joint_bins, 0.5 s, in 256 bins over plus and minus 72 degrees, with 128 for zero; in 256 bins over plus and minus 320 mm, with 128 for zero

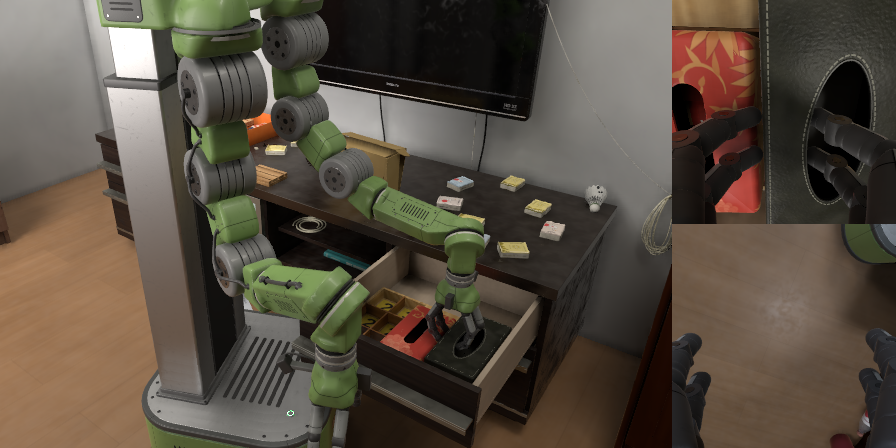R joints 42 -15 28 101 116 152 -16, 318 -415 544, 0 0 -100, 0 100 0, 126, tips 18 -74 147, 18 74 147, -18 74 147, -18 -74 147. L joints -23 3 35 45 149 100 -31, 486 23 421, 0 0 -100, 92 -39 0, 37, tips 19 27 146, 18 -26 146, -18 -26 146, -18 26 147. Torso joints 435. Base. Camera 472 -1061 1271, -20 86 -47, 97 23 0

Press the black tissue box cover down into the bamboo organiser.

128 128 128 128 128 128 128 255 128 128 128 128 128 128 128 128 128 128 128 128 128 126 132 130 126 133 126 102 128 128 128 128 126 129 128 126 128 128 128 128 128 128 128 128
